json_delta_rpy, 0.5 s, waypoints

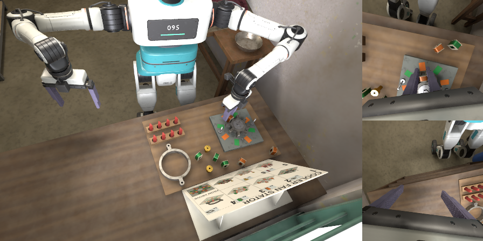R 359 -390 194, 0 0 -100, 17 98 0, 128. L 407 236 55, -1 0 -100, -50 87 0, 25. Base. Camera 898 -137 900, -50 15 -85, 17 98 8

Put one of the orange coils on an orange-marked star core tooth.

{"right": {"position": {"x": 0.2, "y": 0.1, "z": -0.1}}, "left": {"position": {"x": 5.4, "y": 3.4, "z": -1.0}, "rotation": {"roll": 0.1, "pitch": 0.0, "yaw": 0.0}, "grip": 0.31}}
